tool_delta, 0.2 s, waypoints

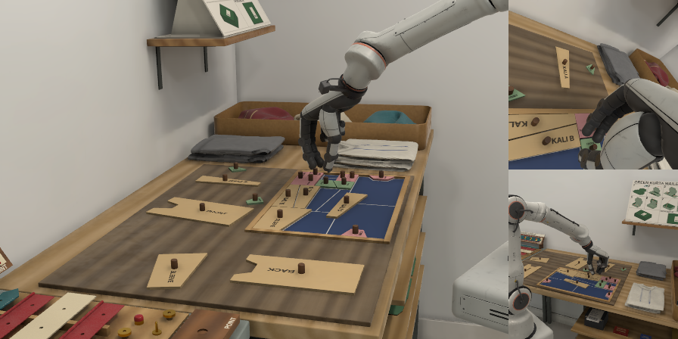R 146 424 1545, 1 100 1, -57 -1 82, 19, tips 22 46 176, 33 87 178, 9 87 177, -14 57 93, -31 56 84. Base. Camera 503, -1 27 96, 100 3 0

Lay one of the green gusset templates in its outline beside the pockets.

R561510500500501478501t500500500i500500500m500501500r500500500l501499500 B500501500
